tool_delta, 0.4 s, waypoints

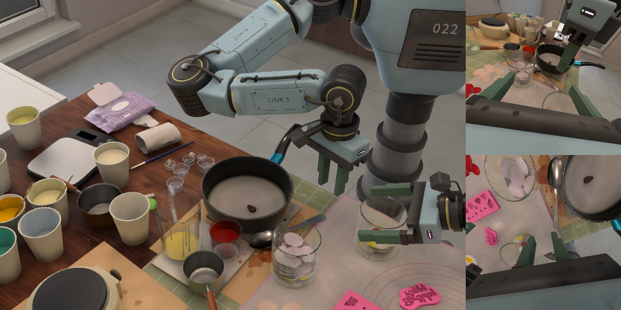R 192 708 752, 1 100 -6, -63 6 78, 32. L 255 706 673, -86 38 34, 37 0 93, 110. Camera 849, 0 65 76, 100 0 0

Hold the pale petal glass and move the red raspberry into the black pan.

R444423503501500502500 L473553434499493500500
